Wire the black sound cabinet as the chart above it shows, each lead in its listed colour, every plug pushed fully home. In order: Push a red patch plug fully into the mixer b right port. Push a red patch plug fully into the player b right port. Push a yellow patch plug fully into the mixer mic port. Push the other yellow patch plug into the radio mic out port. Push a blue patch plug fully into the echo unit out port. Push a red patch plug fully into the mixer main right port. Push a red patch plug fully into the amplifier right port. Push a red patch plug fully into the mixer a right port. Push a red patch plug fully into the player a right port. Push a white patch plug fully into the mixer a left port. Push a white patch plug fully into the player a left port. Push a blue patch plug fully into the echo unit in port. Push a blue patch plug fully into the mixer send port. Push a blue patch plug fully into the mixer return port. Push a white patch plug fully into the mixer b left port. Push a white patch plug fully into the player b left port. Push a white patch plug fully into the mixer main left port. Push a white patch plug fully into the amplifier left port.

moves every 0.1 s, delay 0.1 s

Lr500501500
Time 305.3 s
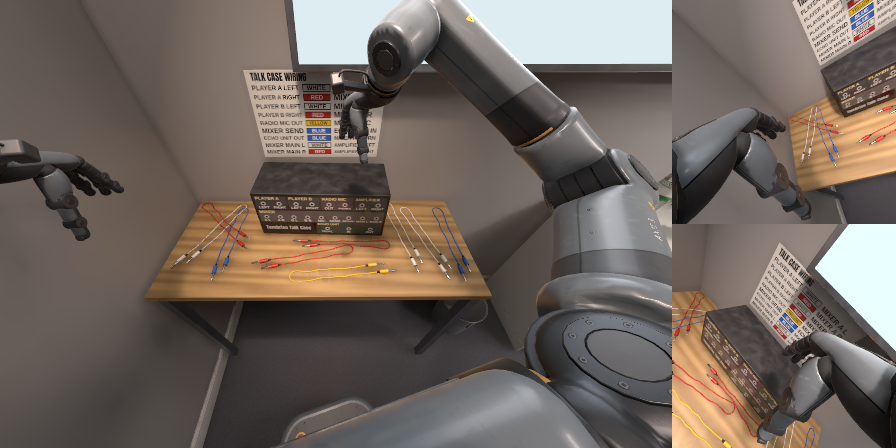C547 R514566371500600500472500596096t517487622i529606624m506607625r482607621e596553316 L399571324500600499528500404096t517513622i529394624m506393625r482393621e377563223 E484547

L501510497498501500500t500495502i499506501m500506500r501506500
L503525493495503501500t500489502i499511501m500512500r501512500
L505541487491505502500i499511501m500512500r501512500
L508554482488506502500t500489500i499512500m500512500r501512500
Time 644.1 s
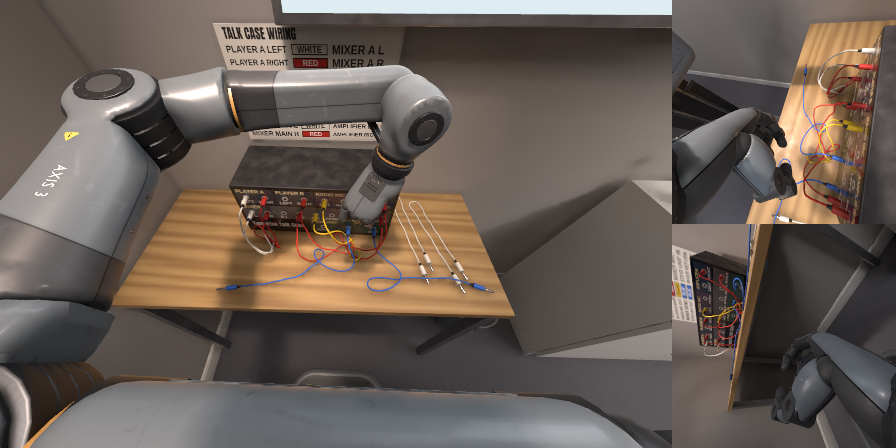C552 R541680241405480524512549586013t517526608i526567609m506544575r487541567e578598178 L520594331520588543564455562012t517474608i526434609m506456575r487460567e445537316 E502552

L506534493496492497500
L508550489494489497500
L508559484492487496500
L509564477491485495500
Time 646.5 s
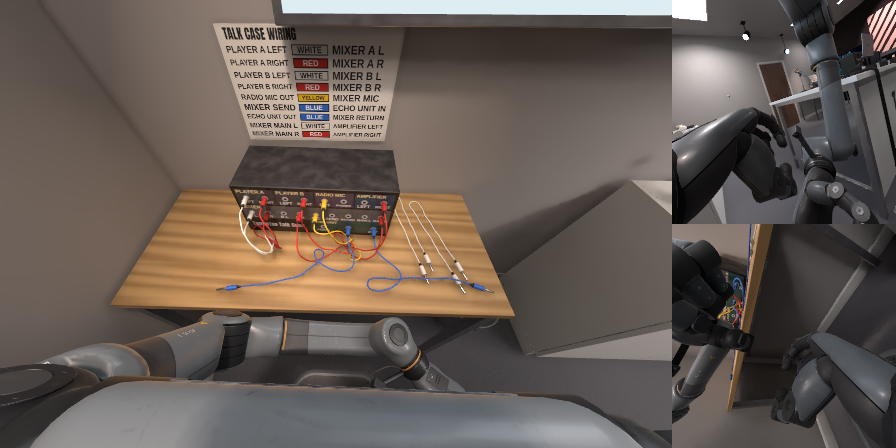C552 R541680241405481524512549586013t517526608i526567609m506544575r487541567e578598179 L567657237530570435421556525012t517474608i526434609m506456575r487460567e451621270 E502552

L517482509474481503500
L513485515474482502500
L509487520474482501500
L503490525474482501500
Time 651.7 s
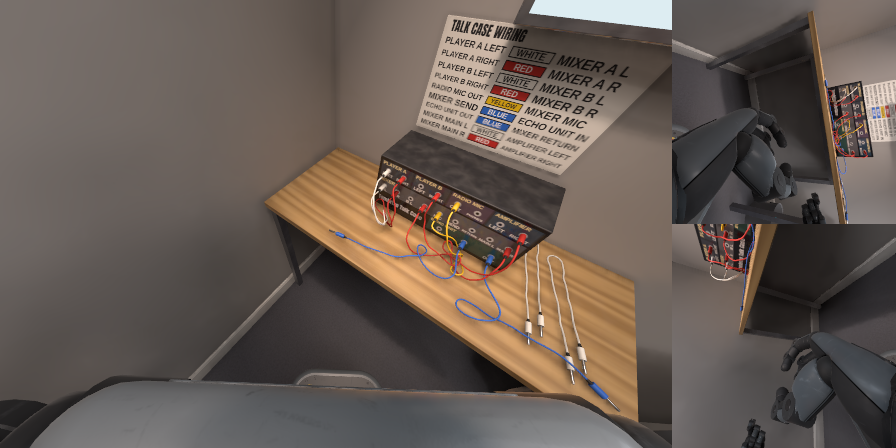C552 R541680241405481524512549586013t517526608i526567609m506544575r487541567e578598178 L470679242596480519507451413012t517474608i526434609m506456575r487460567e417596187 E502552

E431500
E402500
E387500
E392500
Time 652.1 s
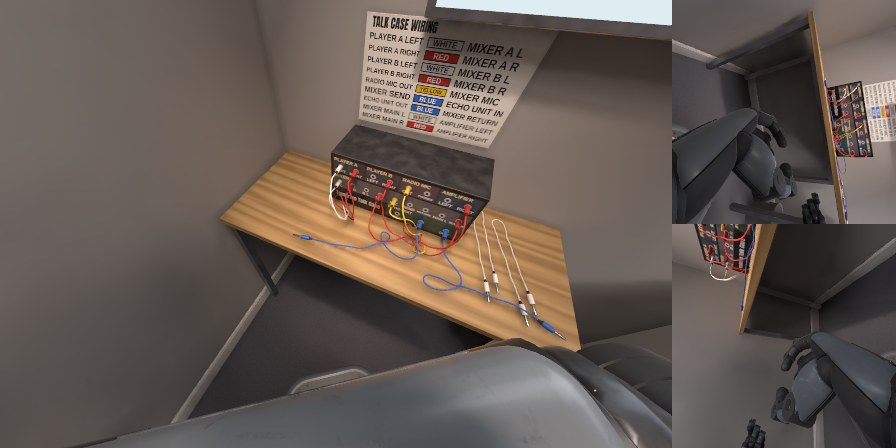C552 R537680251402481495486549586013t517526608i526567609m506544575r487541567e590598202 L468679232586480546532451419012t517474608i526434609m506456575r487460567e434596164 E485552

E417500
hold
hold
hold
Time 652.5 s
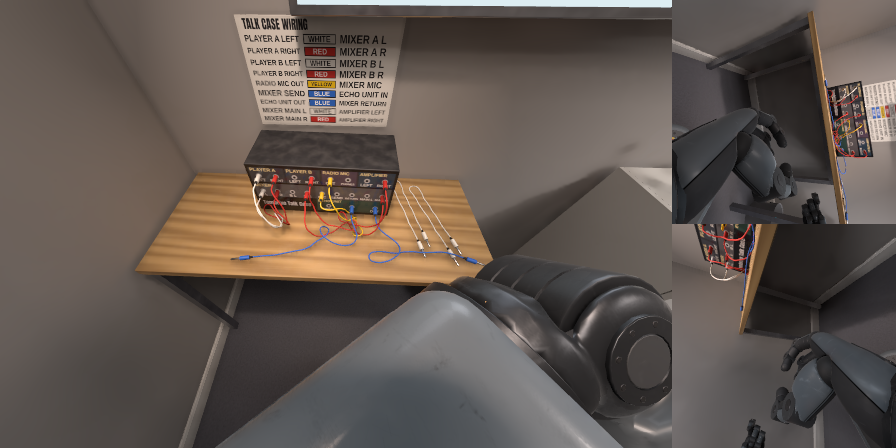C552 R529680261409481463458549576013t517526608i526567609m506544575r487541567e596598233 L471679220566480572557451434012t517474608i526434609m506456575r487460567e461596144 E465552

hold
hold
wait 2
R483494501504496505500
R465487502508492510500
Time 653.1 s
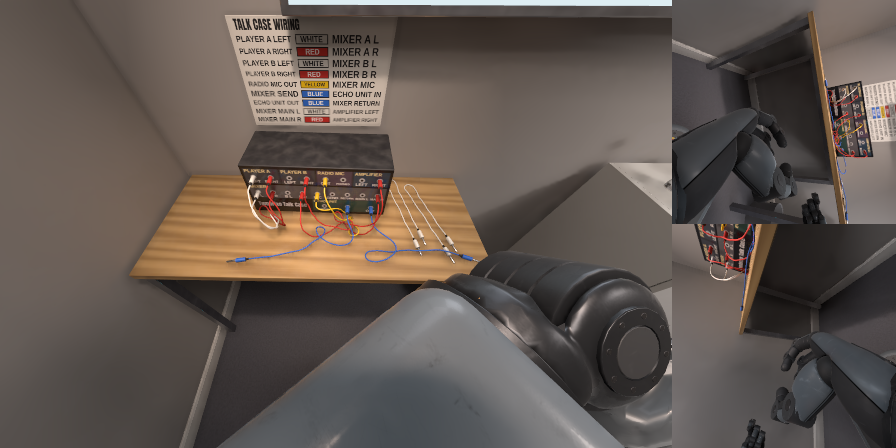C552 R529680261410481462457549576013t517526608i526567609m506544575r487541567e596598234 L471679219565480573558451435012t517474608i526434609m506456575r487460567e462596143 E465552

R449479501511489514500
R441474499514486517500
R439470496517484520500
R440467493518484521500e477526521
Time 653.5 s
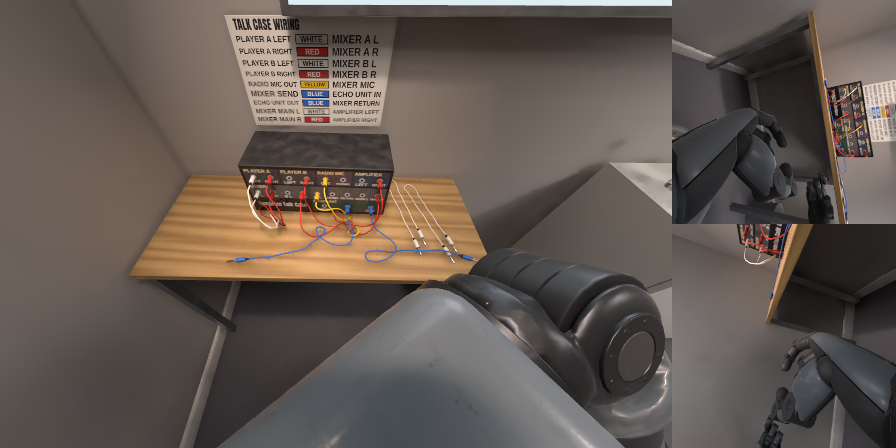C552 R506670260425470441435522572013t517526608i526567609m506544575r487541567e589609242 L471679219565480573558451435012t517474608i526434609m506456575r487460567e462596143 E465552

R445465489519484521500e476524520
R451465485520484521500e476521522
R457467482520485521500
R461468480519485522500
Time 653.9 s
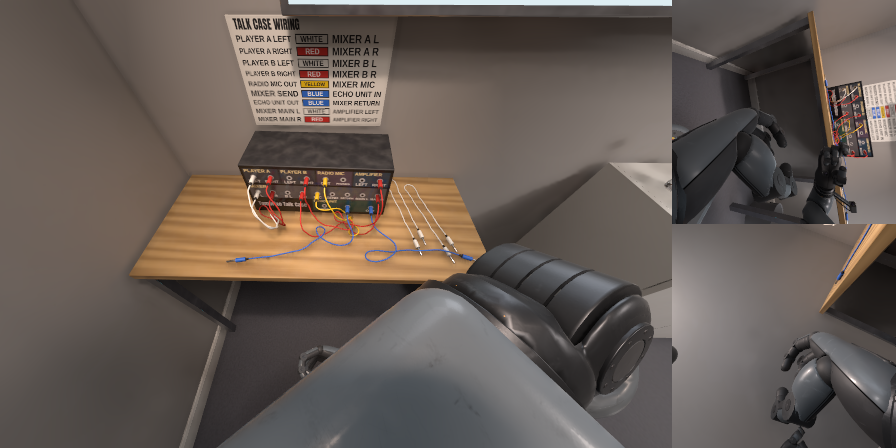C552 R487657255448470420420485558013t517526608i526567609m506544575r487541567e581616249 L471679219565480573558451435012t517474608i526434609m506456575r487460567e462596143 E465552

R467471479519486521500
R472472478519486522500
R477475476520486522500
R480479475520487522500
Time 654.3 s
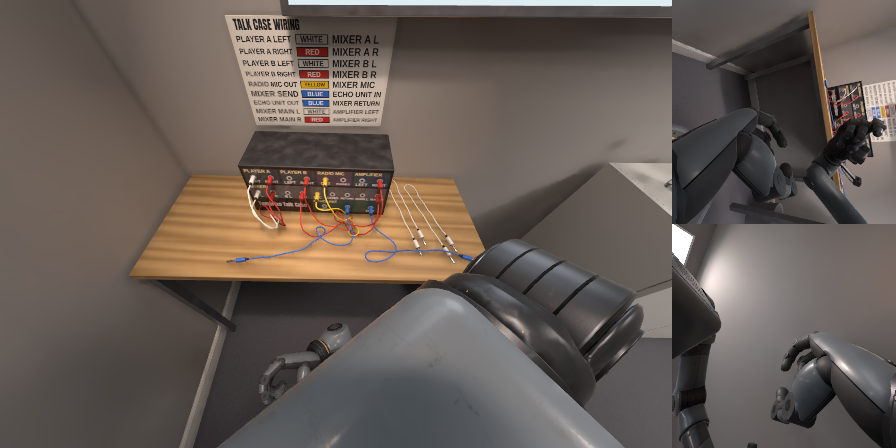C552 R473644245476482405422445530013t517526608i526567609m506544575r487541567e570623259 L471679219565480573558451435012t517474608i526434609m506456575r487460567e462596143 E465552

R484483476519487523500e473508529
R487486477518487523500e474506535
R491490478518488523500e474503534
R494494479518488523500
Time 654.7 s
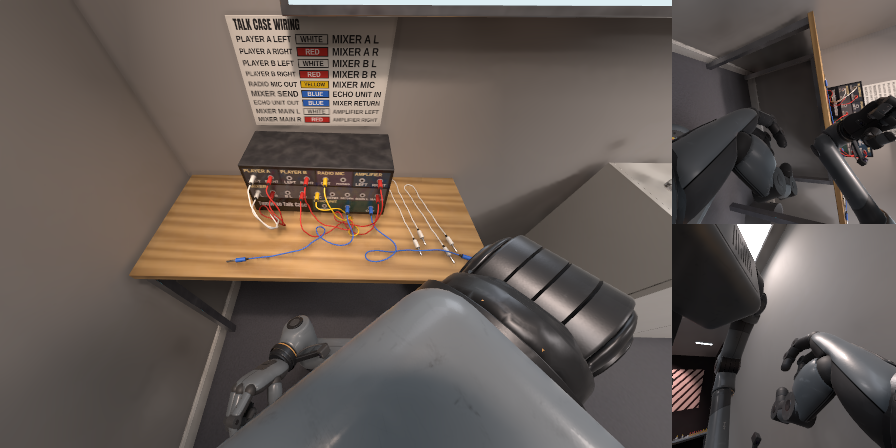C552 R466637233499509400447415492013t517526608i526567609m506544575r487541567e555627275 L471679219565480573558451435012t517474608i526434609m506456575r487460567e463596143 E465552

R496498481518488524500
R497501483517487524500
R498504486517487524500
R499508489517487524500
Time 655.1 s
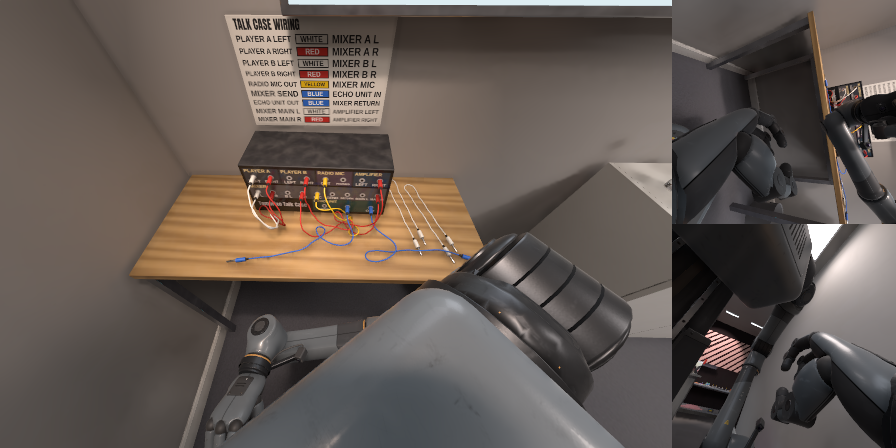C552 R465637225508533406479408466013t517526608i526567609m506544575r487541567e546626281 L471679219565480573558451435012t517474608i526434609m506456575r487460567e462596143 E465552

R499511492516486525500
R499514496515485525500
R500517500515485524500
R500519504515485524500e480492514
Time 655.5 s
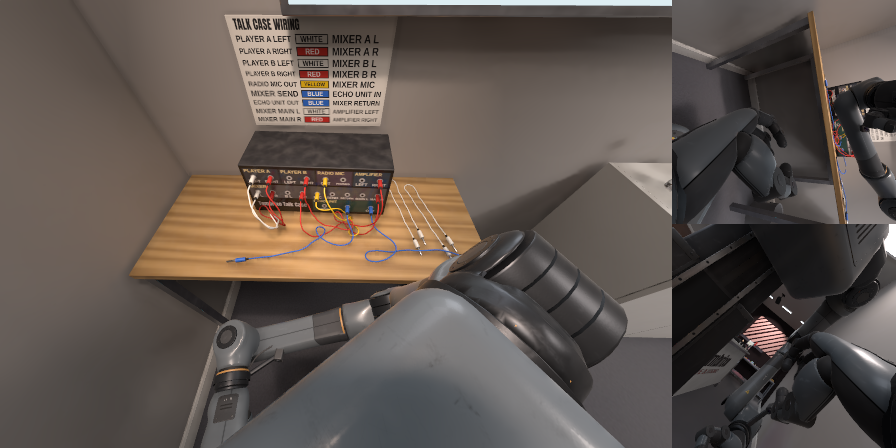C552 R465642222509558419522420445013t517526608i526567609m506544575r487541567e534624289 L471679219565480573558451435012t517474608i526434609m506456575r487460567e462596143 E465552

R499521509514484524500
R498522513513484524500
R496522518514483523500
R495522523514482523500
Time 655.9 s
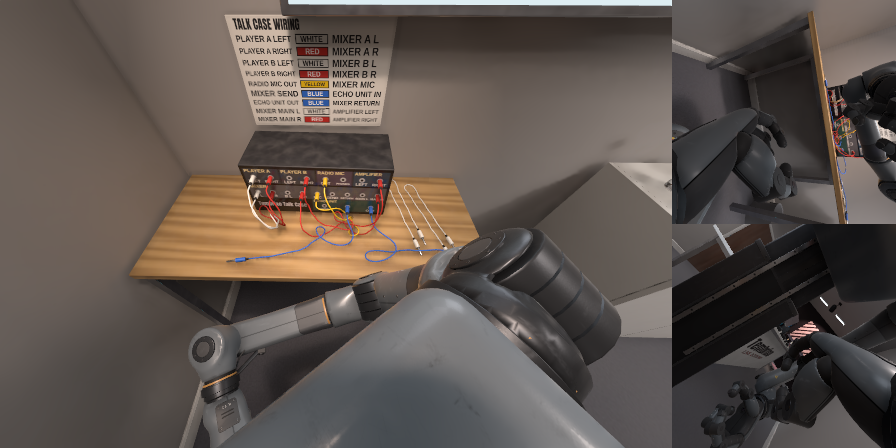C552 R464652226501575434561447441013t517526608i526567609m506544575r487541567e526620296 L471679219565480573558451435012t517474608i526434609m506456575r487460567e462596143 E465552

R494522528513481522500
R493521533513480521500
R491519538514479521500
R490517542514478520500
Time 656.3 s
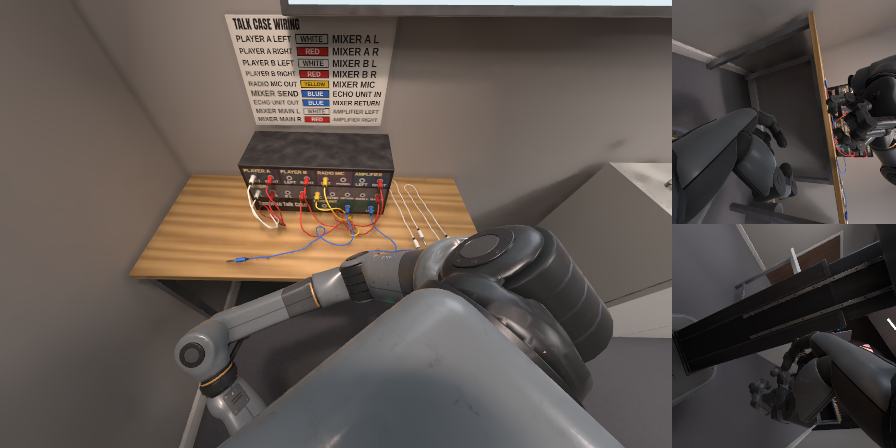C552 R460664240489586451590488458013t517526608i526567609m506544575r487541567e518611307 L471679219565480573558451435012t517474608i526434609m506456575r487460567e462596143 E465552

R488514546514478518500
R487511549514477517500e493480521
R486507553515476517500
R485503556515476516500
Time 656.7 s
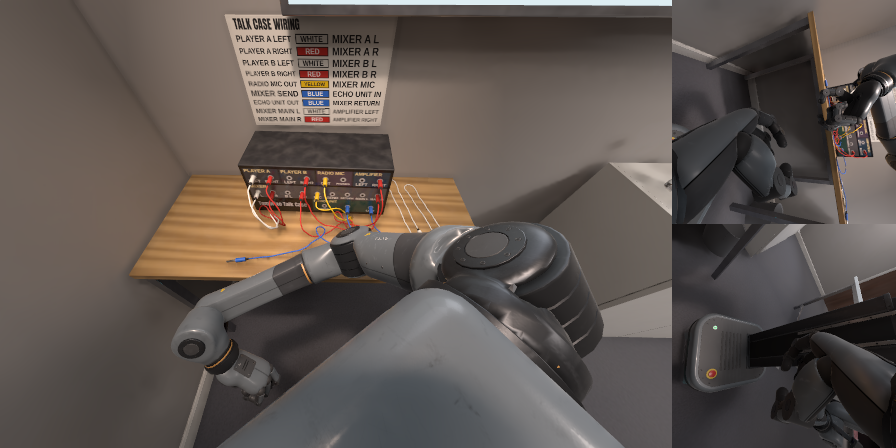C552 R455669258480590462598517487013t517526608i526567609m506544575r487541567e515604314 L471679219565480573558451435012t517474608i526434609m506456575r487460567e463596143 E465552

R484497560515476514500
R484493561516475512500
R484487563517475511500
R484482563518475510500
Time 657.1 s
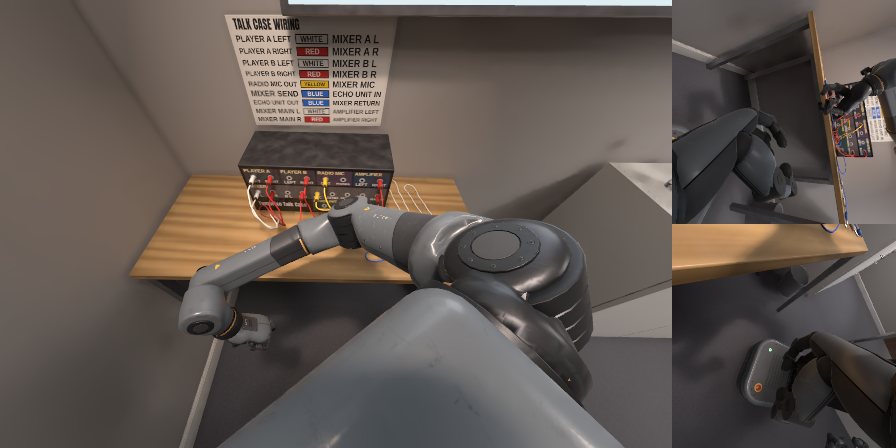C552 R447668287471592475586537534013t517526608i526567609m506544575r487541567e513589328 L471679219565480573558451435012t517474608i526434609m506456575r487460567e463596143 E465552

R484475564519475508500
R484470563519475507500e507465520
R485464562520476506500
R487460560521476505500
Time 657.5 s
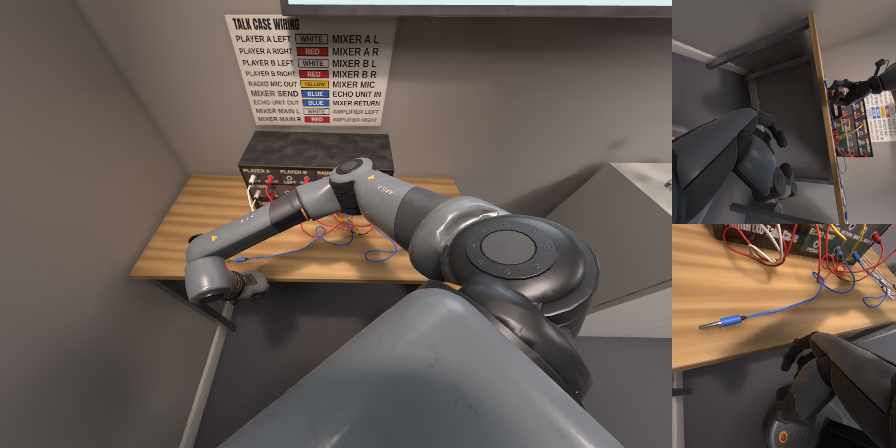C552 R441659312467593486565533569013t517526608i526567609m506544575r487541567e515577335 L471679219565480573558451435012t517474608i526434609m506456575r487460567e463596143 E465552

R489455555521477503500
R492457547519480502500
R495472528512488501500
R498493510
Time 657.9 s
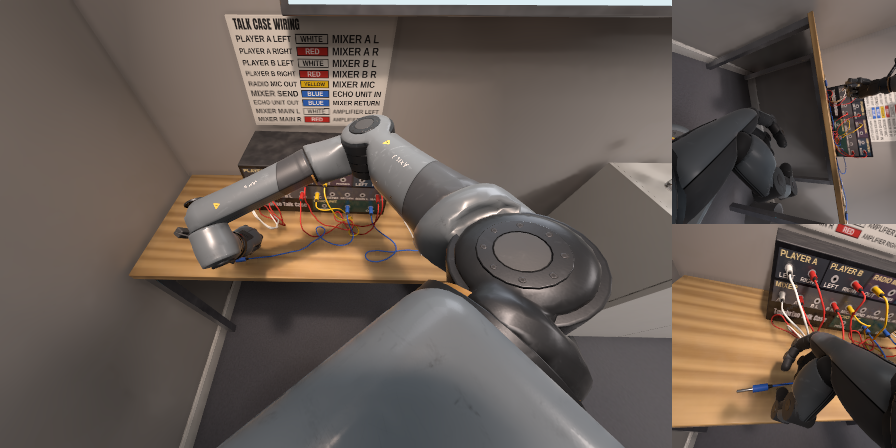C552 R435639338463593504533510594013t517526608i526567609m506544575r487541567e521558342 L471679219565480573558451435012t517474608i526434609m506456575r487460567e462596143 E465552

R499516501501500500500
R499531500
R500534500
R501530500
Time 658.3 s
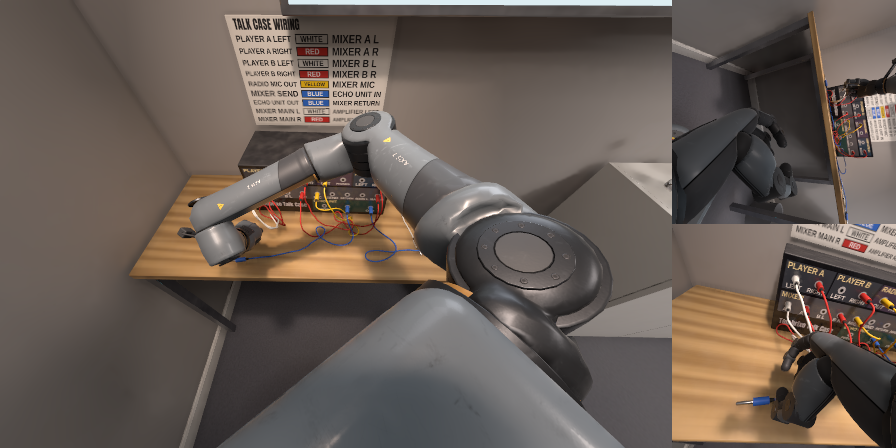C552 R435647339463593505532508594013t517526608i526567609m506544575r487541567e519563340 L471679219565480573558451435012t517474608i526434609m506456575r487460567e463596143 E465552

R501524500
R500518499
R500509500
hold
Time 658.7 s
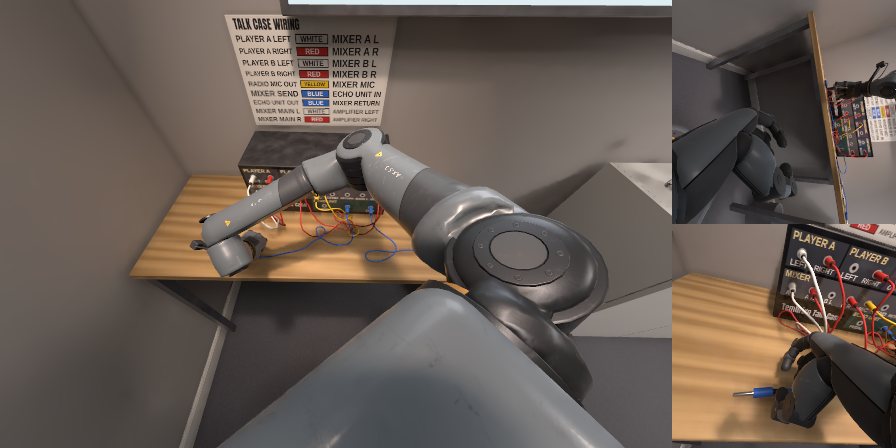C552 R435656339463593505532508594013t517526608i526567609m506544575r487541567e517567339 L471679219565480573558451435012t517474608i526434609m506456575r487460567e462596143 E465552

hold
hold
R500501500
R499504500
R499506499
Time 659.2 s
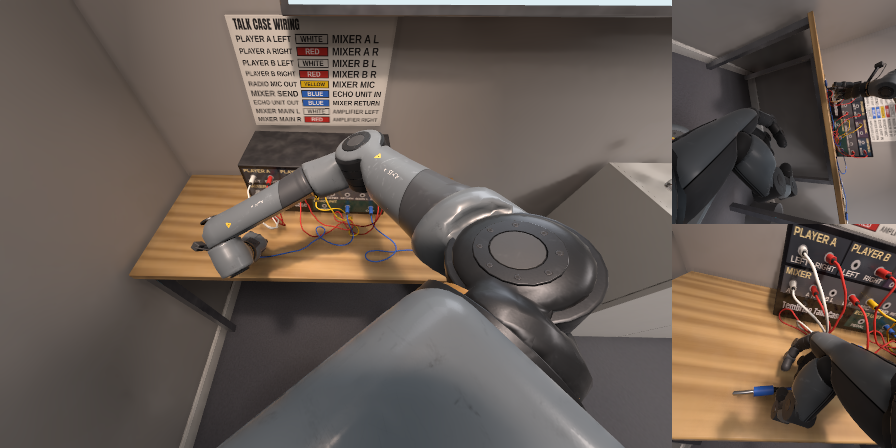C552 R435657339463593505532508594013t517526608i526567609m506544575r487541567e517568338 L471679219565480573558451435012t517474608i526434609m506456575r487460567e462596143 E465552

R499506499
R499505500500499500500
R499505500
R499506500
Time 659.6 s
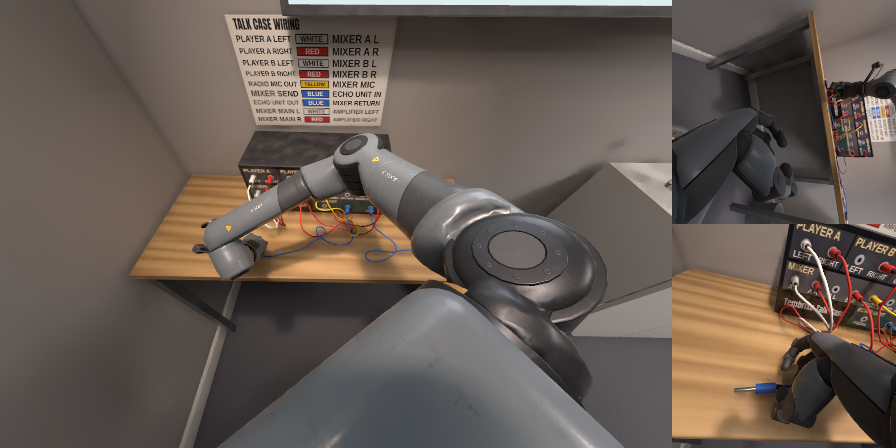C552 R435659339463593505531508595013t517526608i526567609m506544575r487541567e517569338 L471679219565480573558451435012t517474608i526434609m506456575r487460567e463596143 E465552

R499506500
R500506500
R500506500
R500506500
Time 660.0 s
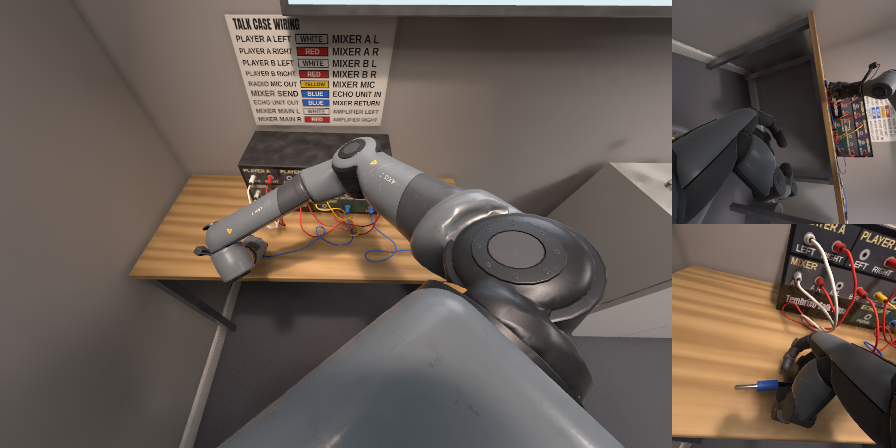C552 R434662339463593504531508595013t517526608i526567609m506544575r487541567e516571337 L471679219565480573558451435012t517474608i526434609m506456575r487460567e463596143 E465552

R500505500
R500505500
R500506500
R500506499
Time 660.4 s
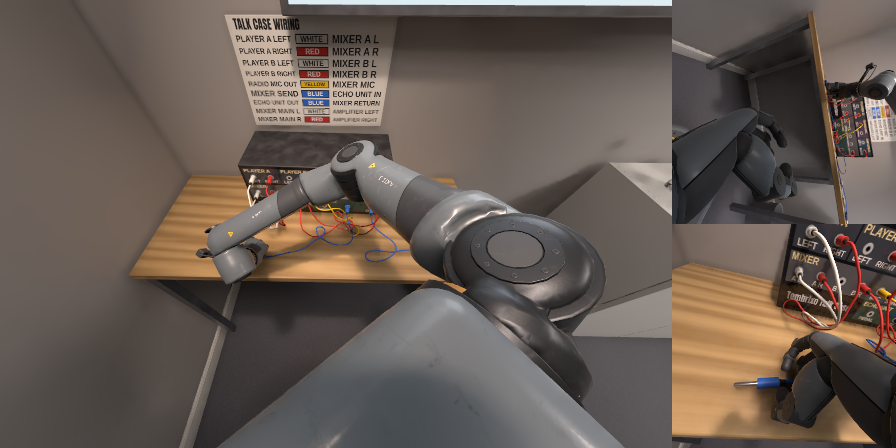C552 R434664339463593505531508595013t517526608i526567609m506544575r487541567e515572337 L471679219565480573558451435012t517474608i526434609m506456575r487460567e462596143 E465552

R500500500
hold
hold
hold
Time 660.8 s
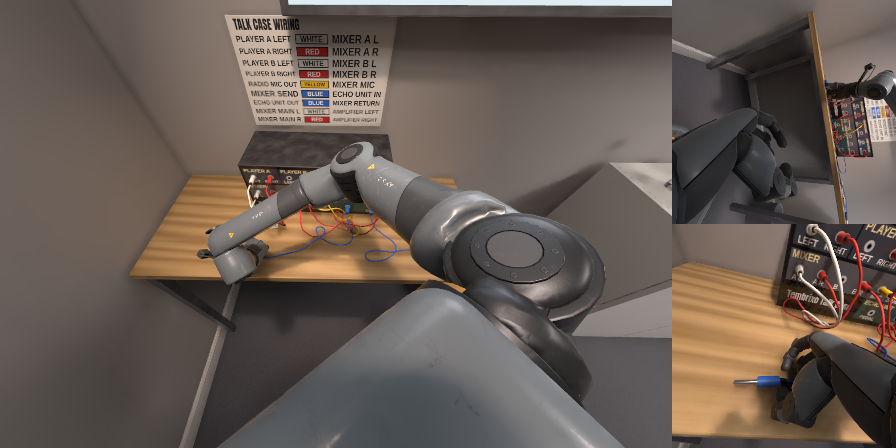C552 R434665339463593505531508595012t518526608i526566609m506544575r487541567e515572336 L471679219565480573558451435012t517474608i526434609m506456575r487460567e462596143 E465552

hold
hold
Rt500501500
R501500500t500505500i500495500
R503500500
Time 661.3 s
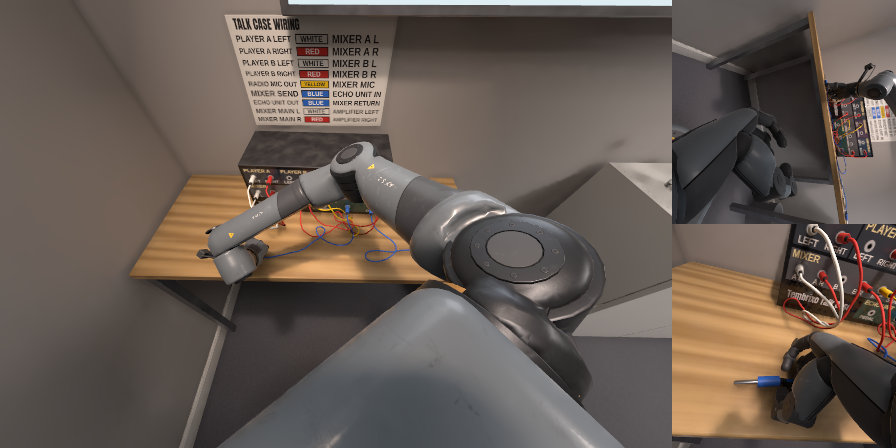C552 R434665339463593504531508595012t517526608i526566609m506544575r487541567e515572336 L471679219565480573558451435012t517474608i526434609m506456575r487460567e462596143 E465552

R503500500
R502500500i500495500
Ri500495500
Rt500501500
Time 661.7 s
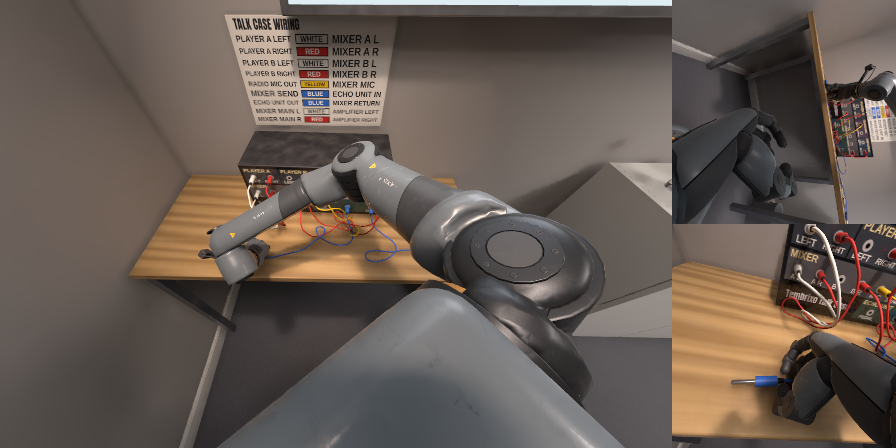C552 R435665339463593504531508595004t518531608i525560609m506544575r487541567e516572337 L471679219565480573558451435012t517474608i526434609m506456575r487460567e462596143 E465552

Rt500502500i500495500
Rt500503500i500495500
Rt500504500i500495500
Rt499504500i499495500
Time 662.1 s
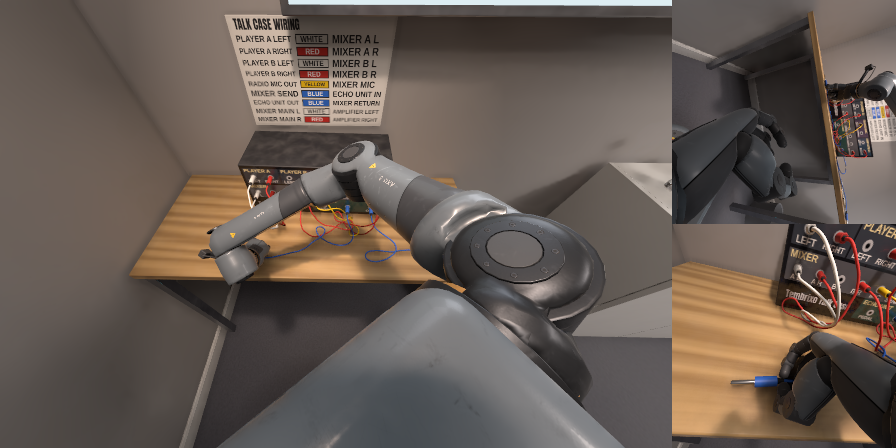C552 R435665339463593504531508595000t518533608i525554609m506544575r487541567e516572337 L471679219565480573558451435012t517474608i526434609m506456575r487460567e462596143 E465552

Rt499504500i499495500
Rt500503499i500497498r500500499
Rt501508496i499492495m500500497r500500497
Rt502513494i499489492
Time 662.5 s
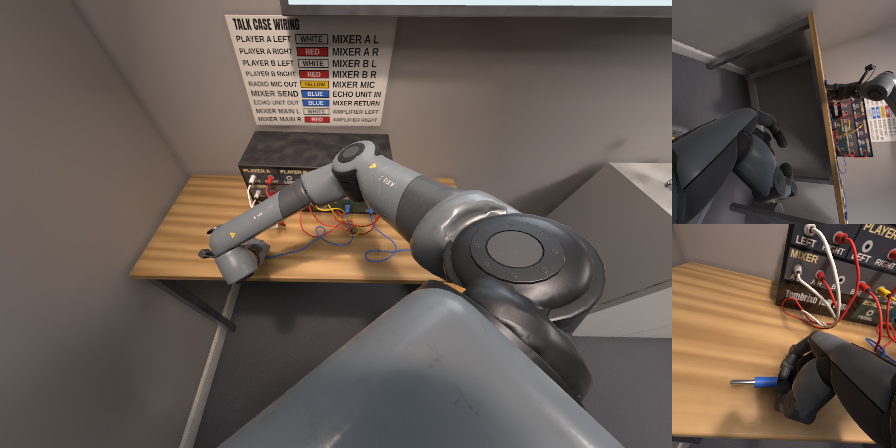C552 R435665339463593505531508595000t517535608i524552609m506544575r487541567e516572337 L471679219565480573558451435012t517474608i526434609m506456575r487460567e462596143 E465552

R500501500t501510495i499491494m500500497r500500497
R500501500t501506498i500494497m500500497r500500497
Rm500500497r500500497
Rt501507497m500500497r500500497
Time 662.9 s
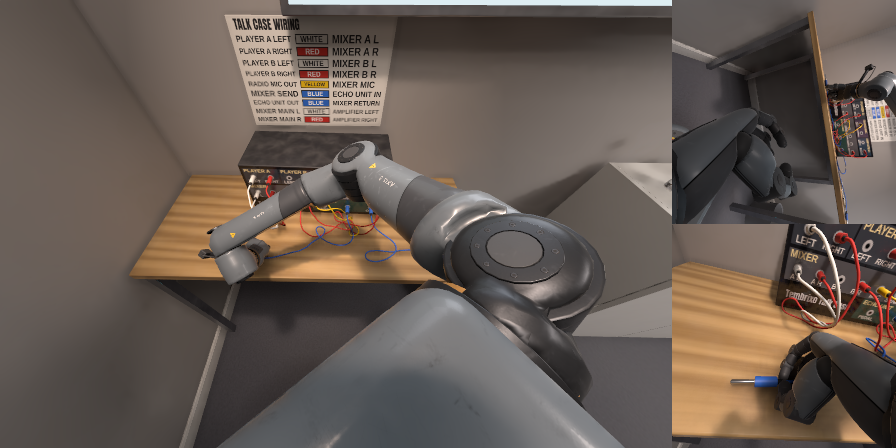C552 R435665339463593505531508595000t518536608i524551609m506544570r487541562e516572337 L471679219565480573558451435012t517474608i526434609m506456575r487460567e462596143 E465552

Rt501508496i500492495m500500497r500500497
R500499500t501510495i499491494m500500497
R500490500t501511495i499490493m500500497r500501497
R500478500t501509496i499492495m500500497
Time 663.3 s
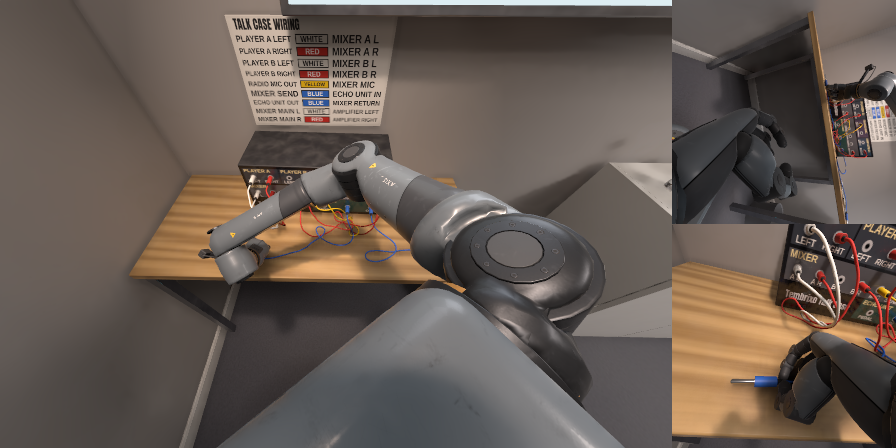C552 R435664339463593504531508595000t517536608i524551609m506544567r487541559e516572337 L471679219565480573558451435012t517474608i526434609m506456575r487460567e463596143 E465552

R500464500t501506498i500494497m500500497r500501498
R500454500m500501498r500501498
R500447500t501507497i500493496
R500445500t501505498i500495497m500501501r500501500
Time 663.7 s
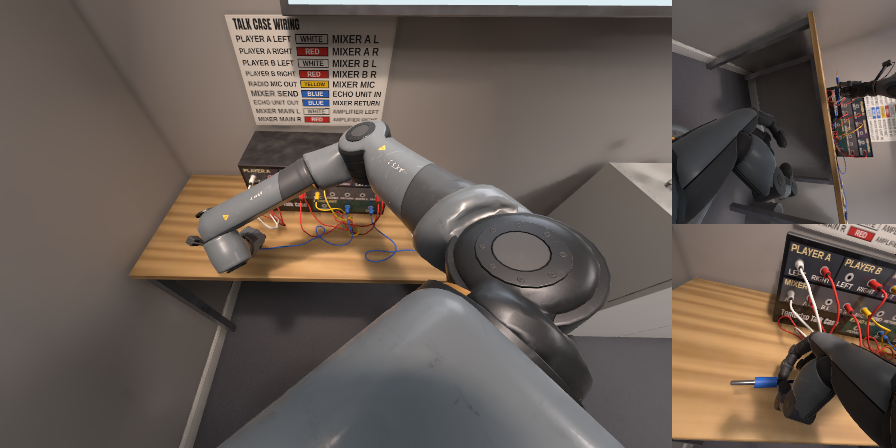C552 R435645339463593505531508595000t517536608i524551609m506545564r486542556e520561341 L471679219565480573558451435012t517474608i526434609m506456575r487460567e462596143 E465552

R501443500m500500503r500499502
R502443500m500499504r500499504
R509446503500501500500m500499504r500499504
R517449506500503500500
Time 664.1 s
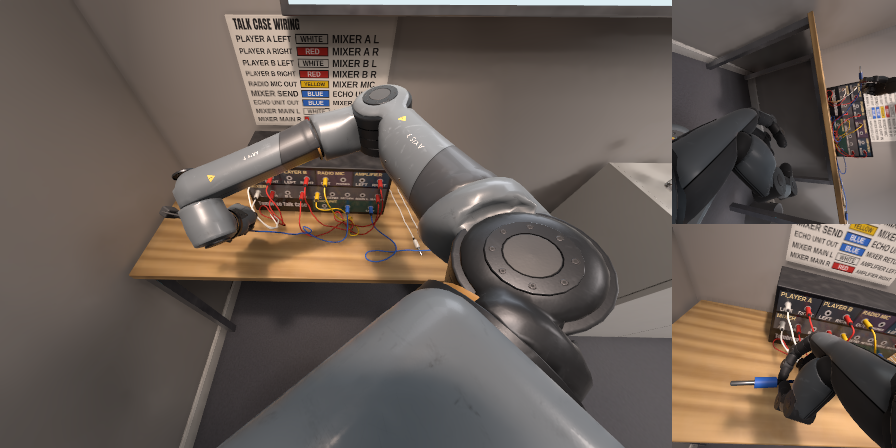C552 R437621340462593505532508595000t517535608i524551609m506544567r487542560e526548343 L471679219565480573558451435012t517474608i526434609m506456575r487460567e463596143 E465552

R527460509500511500500m500500502r500499502
R533472510499519500500
R537482512499523500500
R540490513500525500500
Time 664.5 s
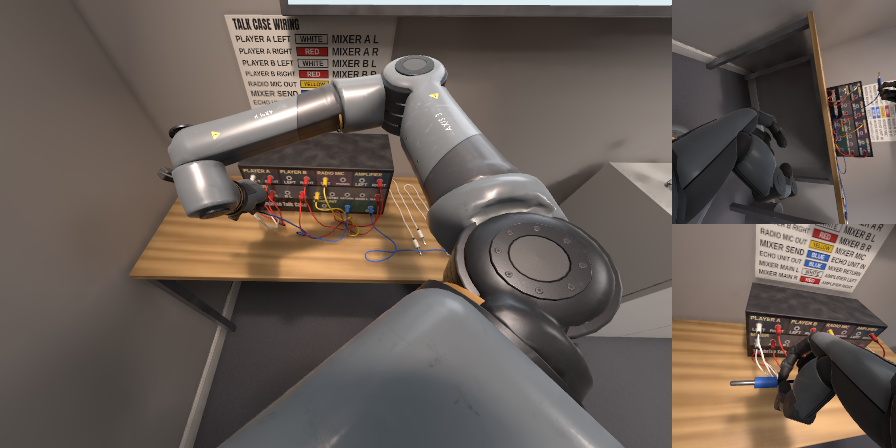C552 R448608343463592511549509587000t517535608i524551609m506544569r487541562e532542344 L471679219565480573558451435012t517474608i526434609m506456575r487460567e462596143 E465552

R540495512497524500500
R539496511492523501500
R539497511489522503500
R538498510489521505500
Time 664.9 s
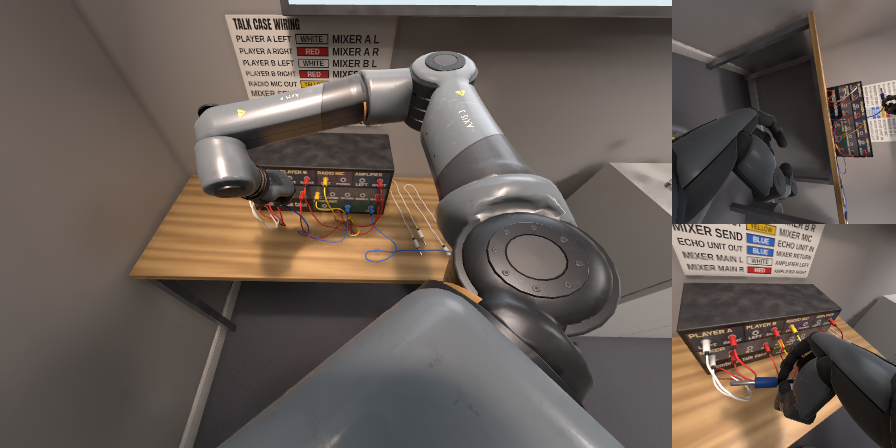C552 R465605349467593517575515564000t517535608i524551609m506544569r487541562e543541345 L471679219565480573558451435012t517474608i526434609m506456575r487460567e463596143 E465552

R538500508489521506500
R537500507490521506500
R537501506490521507500m500500501
R537503506491520508500
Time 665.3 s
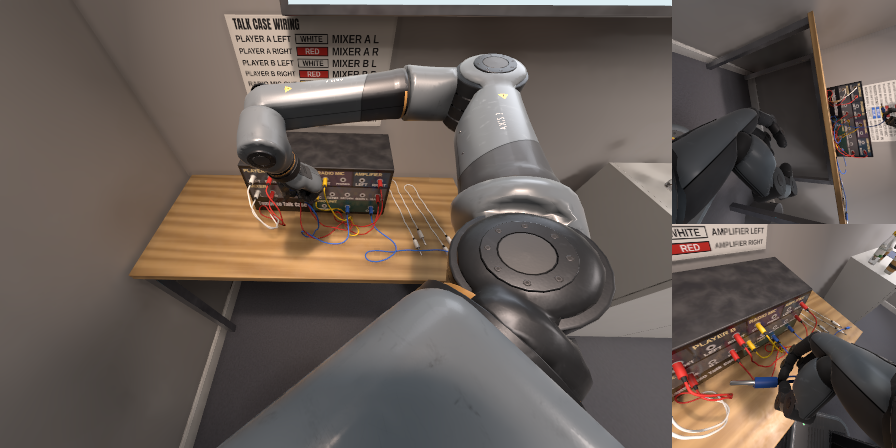C552 R483605352462592513590532531000t517535608i524551609m506544569r487541562e563541342 L471679219565480573558451435012t517474608i526434609m506456575r487460567e462596143 E465552

R535508506491520509500
R532515506492520509500m500500499
R525523506493521510500r500501499
R516531506494521510500m500500498
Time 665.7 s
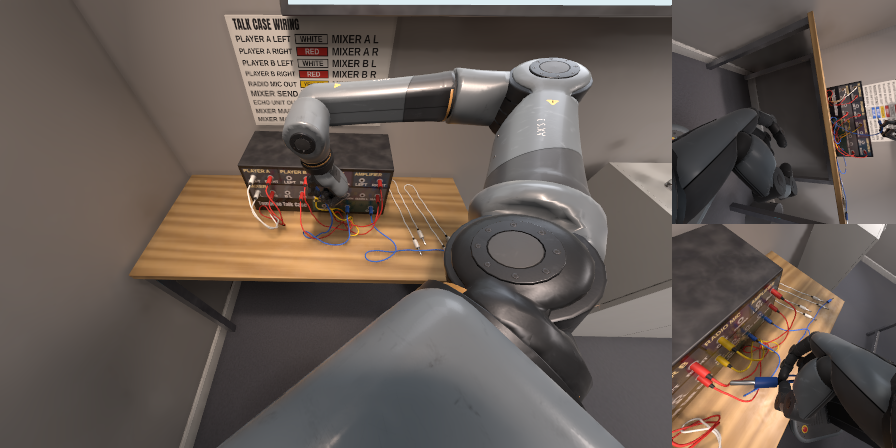C552 R495609355455588515589545502000t517535608i524551609m506544570r487541562e576540337 L471679219565480573558451435012t517474608i526434609m506456575r487460567e462596143 E465552

R507536505495520511500
R502537504495520512500
R500537504496520512500
R500536505498519511500m500500501
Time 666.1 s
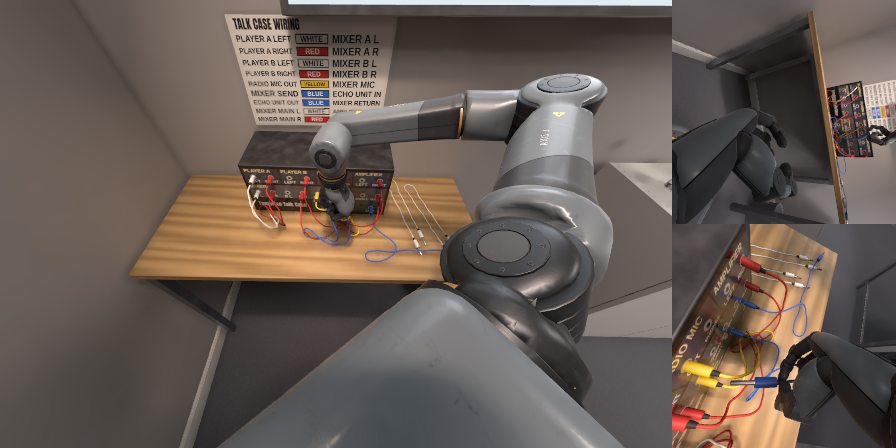C552 R498625357447581523576558472000t517535608i524551609m506544568r487542561e582544334 L471679219565480573558451435012t517474608i526434609m506456575r487460567e462596143 E465552

R500532506499517510500r500500501
R499528506499515509500
R499524506500510506500m500500501r500499501
R500521506500505503500
